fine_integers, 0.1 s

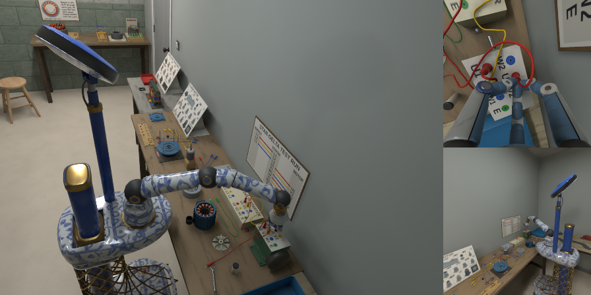R 672 -280 188, 23 11 -97, 71 -70 9, 0, tips 0 -7 144, 4 8 143, -2 2 142. Base. Camera -45 -969 1302, 37 72 -59, 92 -38 11
67245,-27965,18790,-28555,-12052,-4098,0,0,-742,14443,356,817,14319,-238,180,14174,0,0,0

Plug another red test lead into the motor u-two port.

67282,-27822,17869,-28488,-12010,-3872,298,0,353,13792,-994,-384,13370,764,-419,13425,-9,0,-3
